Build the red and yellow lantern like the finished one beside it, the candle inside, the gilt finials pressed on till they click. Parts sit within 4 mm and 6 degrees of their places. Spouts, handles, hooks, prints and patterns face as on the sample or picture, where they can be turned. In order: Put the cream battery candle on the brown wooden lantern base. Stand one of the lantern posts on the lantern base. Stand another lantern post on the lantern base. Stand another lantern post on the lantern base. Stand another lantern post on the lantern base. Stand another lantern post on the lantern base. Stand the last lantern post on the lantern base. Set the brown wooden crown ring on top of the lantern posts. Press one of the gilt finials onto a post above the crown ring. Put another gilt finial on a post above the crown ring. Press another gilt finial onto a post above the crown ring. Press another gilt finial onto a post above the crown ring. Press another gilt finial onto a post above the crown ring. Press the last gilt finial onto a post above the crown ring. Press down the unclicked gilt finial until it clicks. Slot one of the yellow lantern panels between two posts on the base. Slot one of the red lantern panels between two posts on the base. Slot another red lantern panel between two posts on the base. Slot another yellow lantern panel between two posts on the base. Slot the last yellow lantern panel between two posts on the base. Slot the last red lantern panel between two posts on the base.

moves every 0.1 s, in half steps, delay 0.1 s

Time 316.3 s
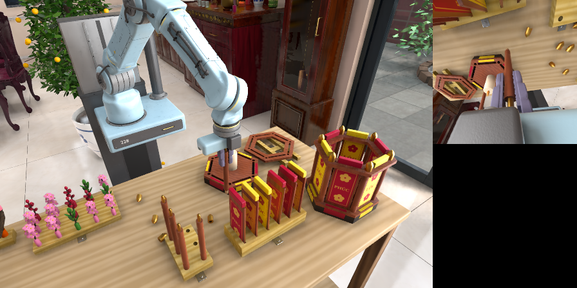C534 R505611397500600500413500450013e455515444

R549492589
R550494587
R551496588
R550500587
R549504589
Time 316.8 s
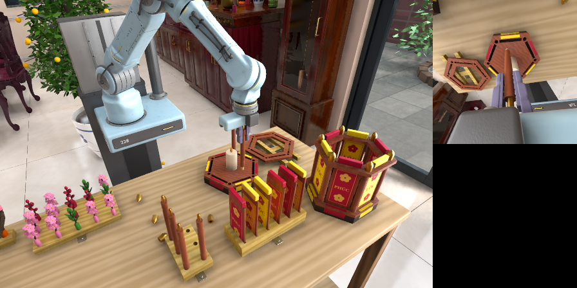C534 R519609422500600500413500450013e462512458

R544510579
R535514563
R524518542
R515518524
R505510509
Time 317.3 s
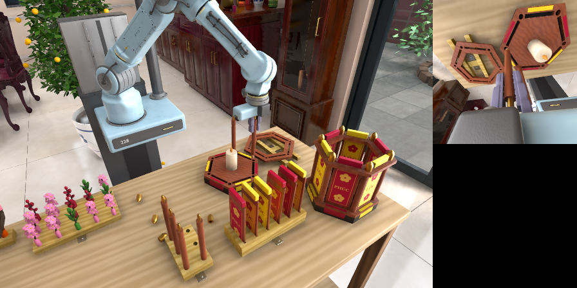C534 R527613437500600500413500450013e467514465

hold
R500500500
hold
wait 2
R500506500
R500512500
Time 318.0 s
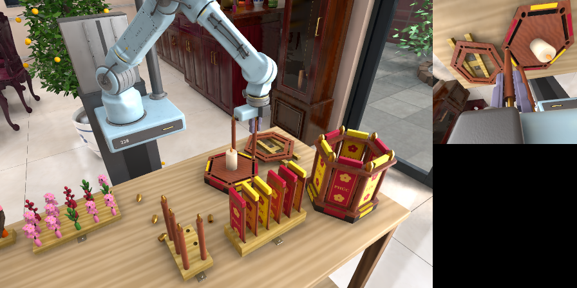C534 R527614437500600500413500450013e468515465

R500514500
R500514500
R500516500
R500522500
R500532500
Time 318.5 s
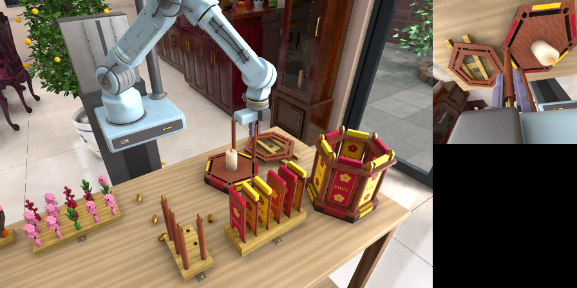C534 R527618437500600499413500450013e469516464

R500542500
R500542500
R500538500
hold
hold
R501520502
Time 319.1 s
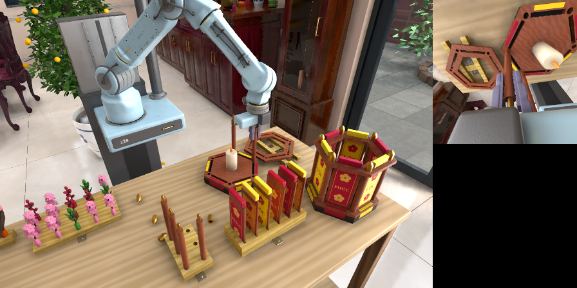C534 R527620437500600499413500450013e471518463

R501504502501500502510
R501502502501500502508
hold
R500498500
R500496500
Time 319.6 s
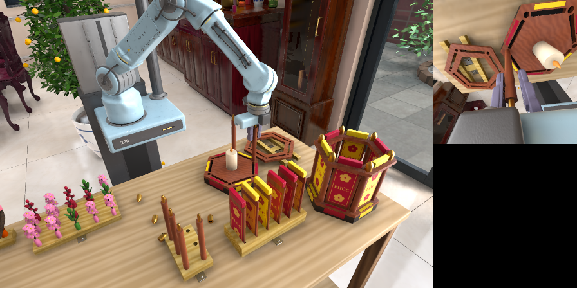C534 R527620437499600500413499450021e471518464

R503494501
R504488503
R504468503
R500446500
R500432500
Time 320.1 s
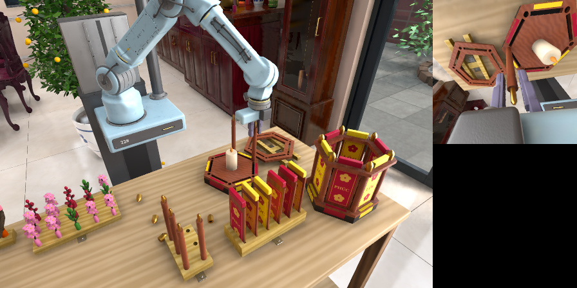C534 R528613437499600500413499450021e468515465

R499430498500500500505
R491446487
R475468470
R460482449
R447484433
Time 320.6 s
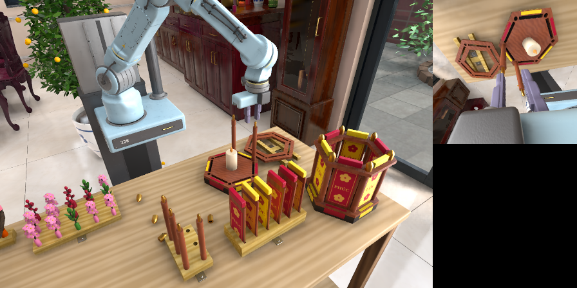C534 R523601431499600500413499450026e461509464

R437488423
R432492418
R431494417
R432494414
R433496416
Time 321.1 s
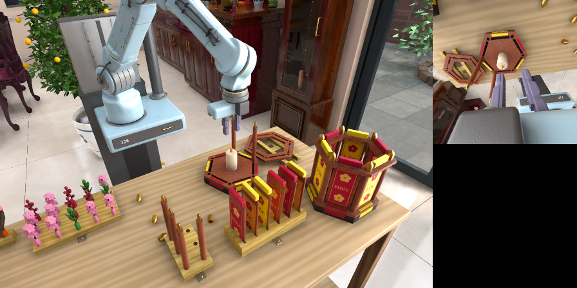C534 R505598409499600500413499450026e451506454

R433498416
R434500417
R430504415
R431506417
R433506416
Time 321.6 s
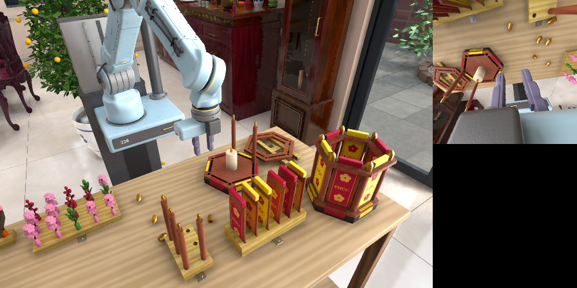C534 R486598385499600500413499450026e443508442

R433508416
R434512417499500498500
R440516425
R448518435
R465520455
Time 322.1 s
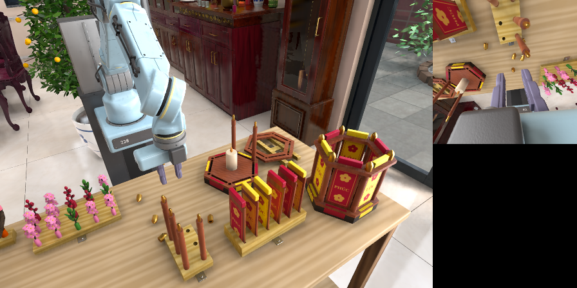C534 R469602364500600500413500450026e436515429

R480520475
R493512490
R498504496
R500500500
hold
R500504500
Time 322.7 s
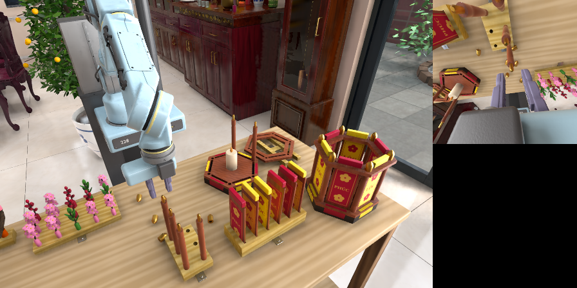C534 R466605361500600500413500450026e435517427

R500522500
R500542500500502500495
R499558498
R499562498500500500500
R499554498
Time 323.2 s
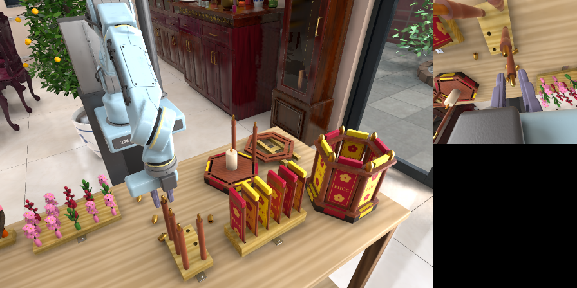C534 R466616361500600500413500450021e436522423

R500542500
R497522499
R495510498
R495502498
hold
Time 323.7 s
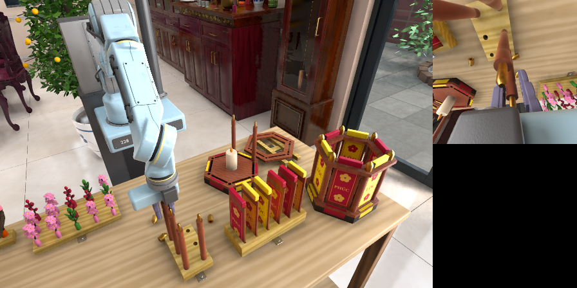C534 R465622360500600500413500450021e437525421

hold
R500500500500500500479
hold
hold
hold
hold
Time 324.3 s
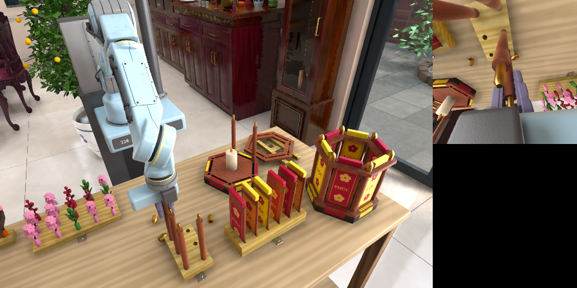C534 R465622360500600500413500450013e437525421

hold
R500496500
R500486500
R500476500
R500470500
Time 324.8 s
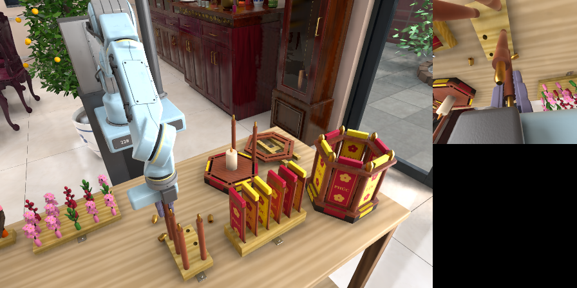C534 R465620360500600500413500450013e436524422

R505472513
R511480533
R519486558
R526486579
R528486592
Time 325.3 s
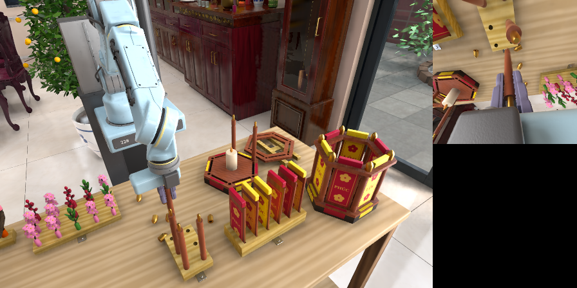C534 R468614369500600500413500450013e437515430

R532486599
R533486600
R530488600
R530488600
R532488603
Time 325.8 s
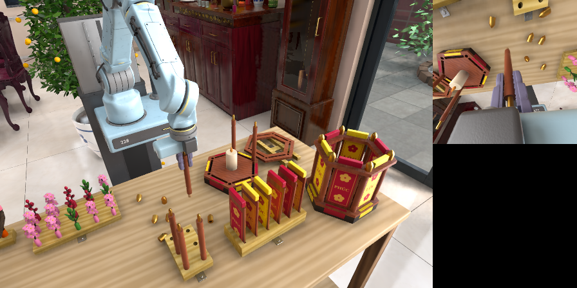C534 R476611396500600500413500450013e440504447

R533490600
R533492600
R531496601
R531500601
R529506593
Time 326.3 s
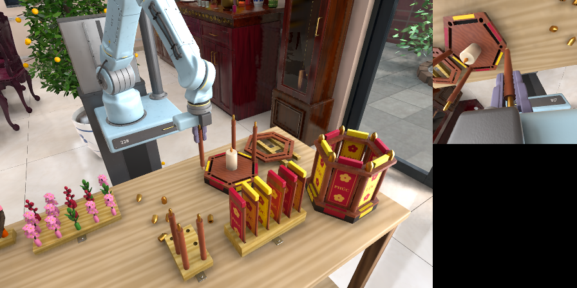C534 R485609424500600499413500450013e443498462

R527514585
R520518564
R513522538
R507518517
hold
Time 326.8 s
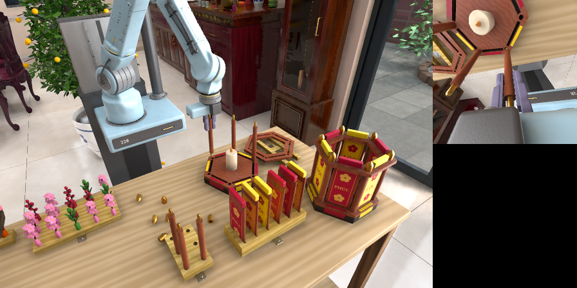C534 R491613442500600500413500450013e448498468

hold
R500500500
hold
R498502501
R498508501501500502500
R500512500
R500512500
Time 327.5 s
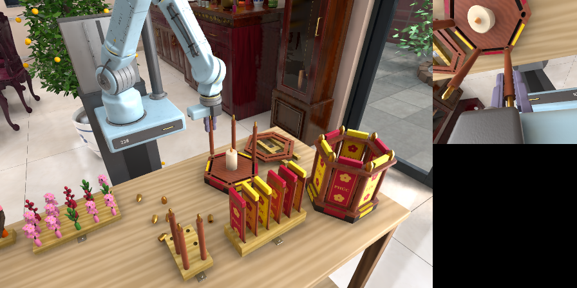C534 R490615442499600500413499450013e449499467

R500514500
R500520500
R500528500
R498534501
R498536501
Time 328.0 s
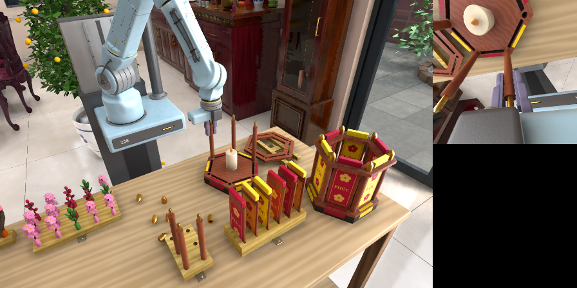C534 R491619442499600500413499450013e452501466

R498532501
R498536501
hold
hold
R500520500
R501504502501500502510
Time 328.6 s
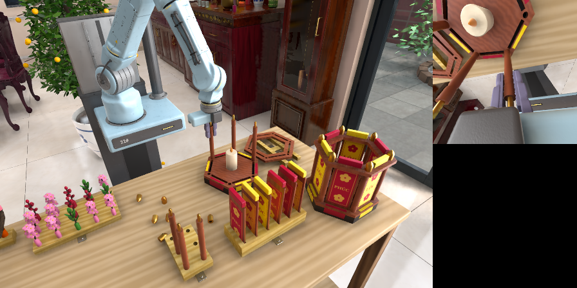C534 R491620442500600500413499450013e452501466

R501502502500500500508
hold
R499498498502500499500
R500498500
R501494502
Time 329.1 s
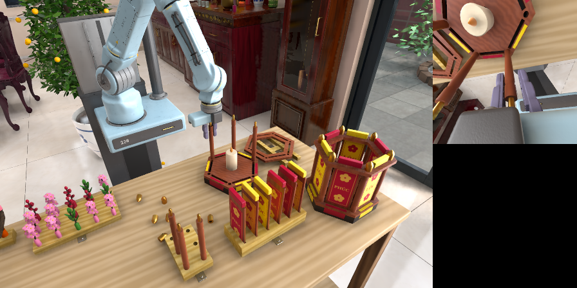C534 R491620442499600500413500450021e452501466

R504488503
R504468503
R503446501
R500430500
R500430496500500500505
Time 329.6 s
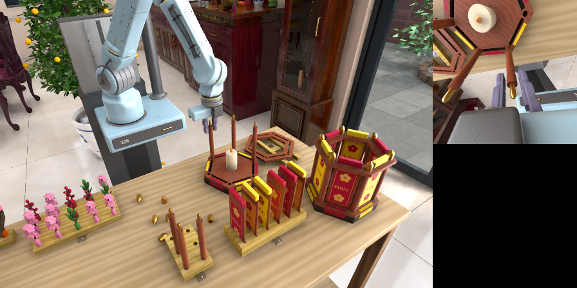C534 R491611442500600500413500450021e446496470

R502450478
R503478455
R506490429
R505490411
R506490400
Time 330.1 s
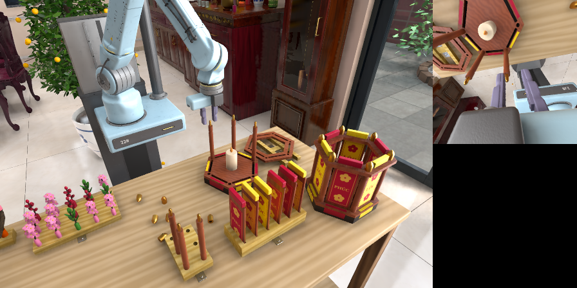C534 R492601431499600500413500450026e443497465

R504492396
R501490395
R499490394
R496492394
R491494394
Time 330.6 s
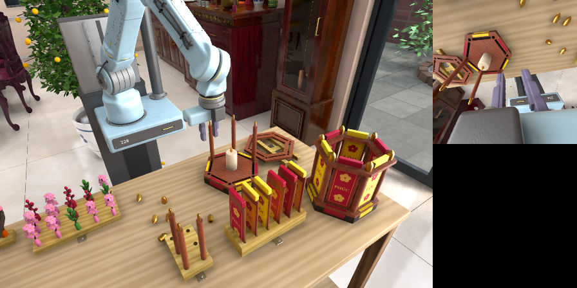C534 R493599402499600501413500450026e445505450

R487496398
R484498397
R483500396
R485502395
R491506396
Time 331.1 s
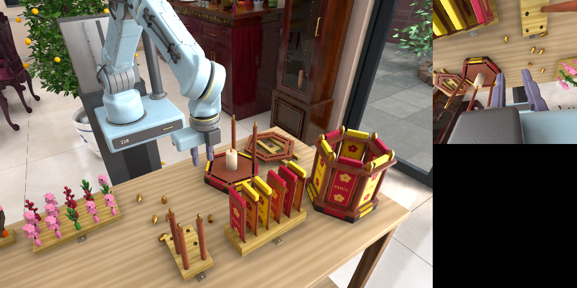C534 R489598373499600501413500450026e446518433

R494512399
R498518406
R500522423
R502524449
R500524475
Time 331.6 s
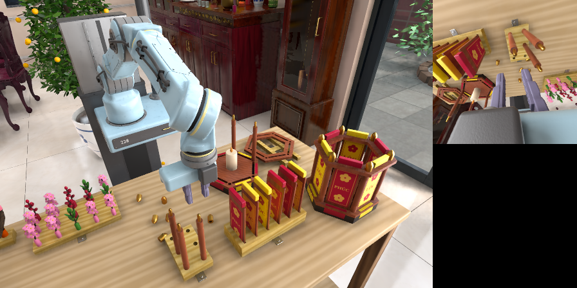C534 R488602349499600501413500451026e448540417

R500514491
hold
hold
hold
hold
R499520498
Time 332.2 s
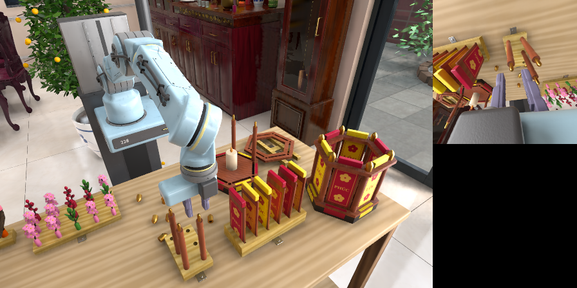C534 R488605347499600500413500451026e448542416

R499544498500500500495
R499560498
R499560498
R499554498
R499540498
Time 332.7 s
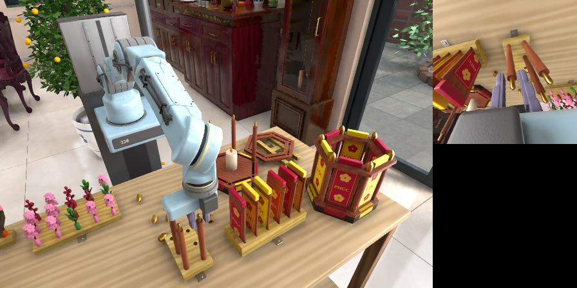C534 R487618346499600501413500451021e449547414

R497522499
R496510497
hold
hold
R500500500500500500479
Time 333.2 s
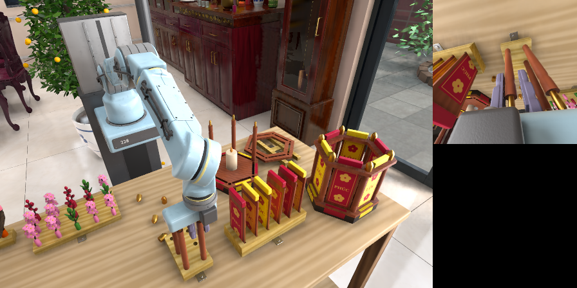C534 R487622346499600501413500451021e448548414

hold
hold
hold
hold
hold
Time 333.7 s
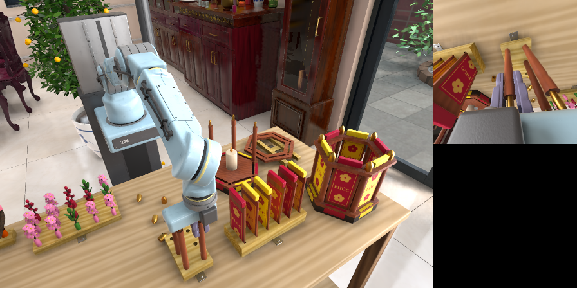C534 R487622346499600501413500451013e448548413

R500498500
R500490500
R500482500
R500474500
R502470504
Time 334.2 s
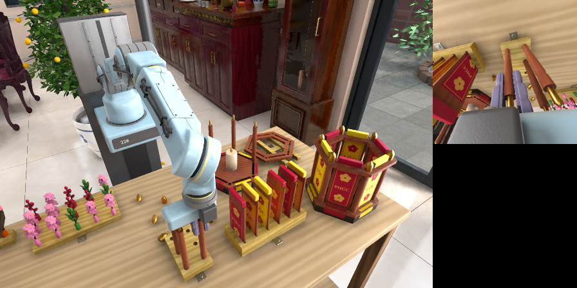C534 R487619346499600501413500451013e448547414

R506474520
R514480540
R524482562
R529480577
R533480589
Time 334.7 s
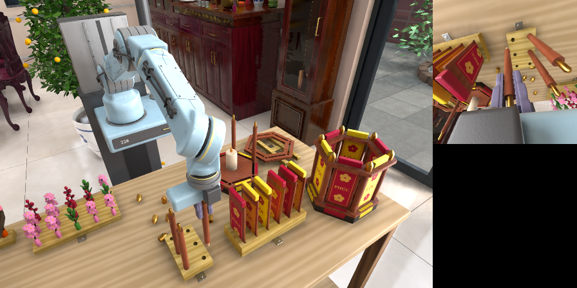C534 R491613356499600501413500451013e450533423

R536482590500500500500
R541482591
R544482592
R547486588
R550490587
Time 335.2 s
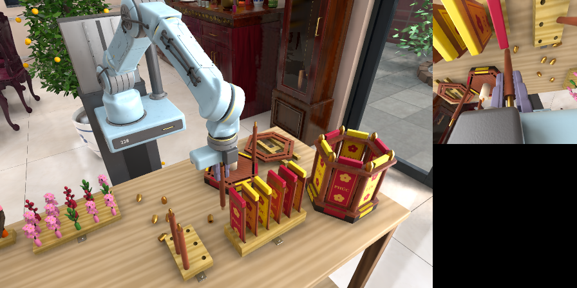C534 R502608381500600500413500451013e455520438

R555492582
R559496582
R562502583
R558510580
R546518571
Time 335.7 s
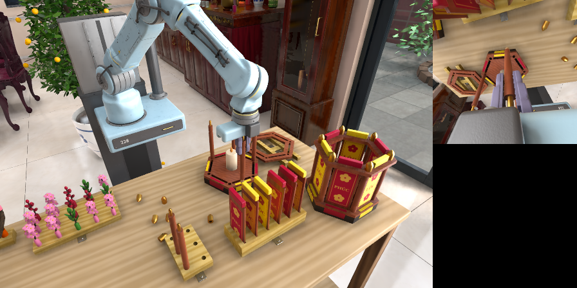C534 R517607404500600500413500450013e463518450

R537524562
R523526540
R510524519
R503514505
R501504502
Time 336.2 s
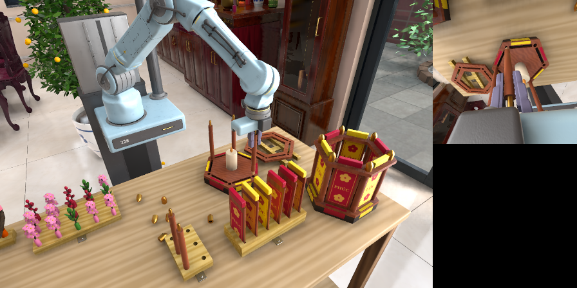C534 R524614416500600500413500451013e467519454

hold
hold
R500504500
R501508502
R501512502
R500514500
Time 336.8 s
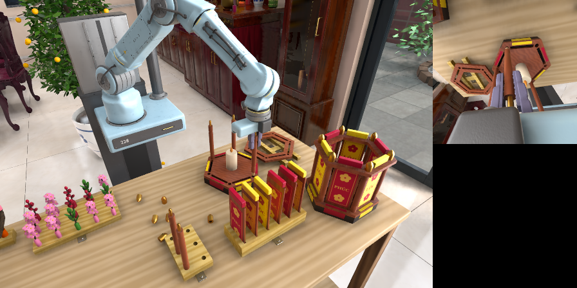C534 R525615416500600500413500450013e468520454

R497518499
R500522500
R500534500
R500542500
R500540500500500500500
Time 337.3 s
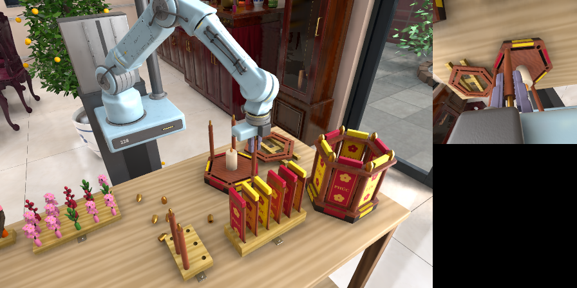C534 R524619416500600500413500450013e469522453

R498536501
R500538500
hold
hold
R500520500
R500504500500500500510
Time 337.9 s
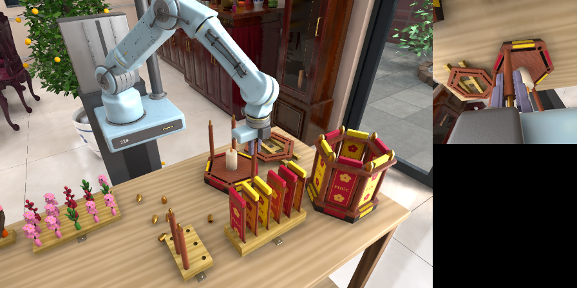C534 R525620416499600500413499450013e469523453

R501502502500500500508
R498500501
R500498500
hold
R503496501
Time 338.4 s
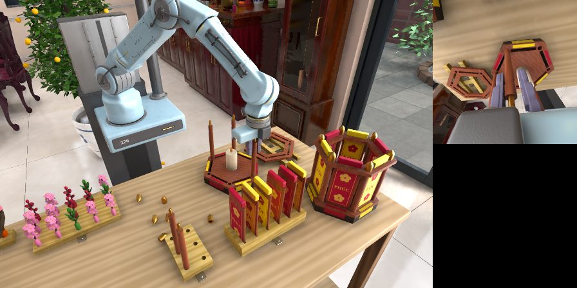C534 R525620416499600500413499450021e469522453

R504488503
R504468503
R501446502
R500432500
R498430496500500500505
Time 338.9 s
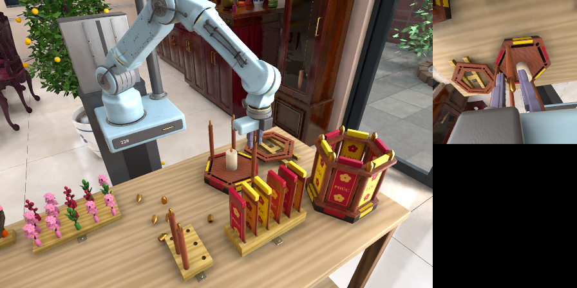C534 R525609416499600500413499451021e466518456

R489446483
R475466466
R459470445
R446470431
R438474422
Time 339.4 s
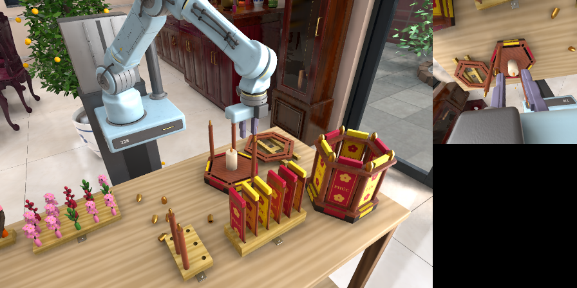C534 R517597405499600500413499451026e459513452

R436480418
R435488415
R433498416
R431508417
R431514417
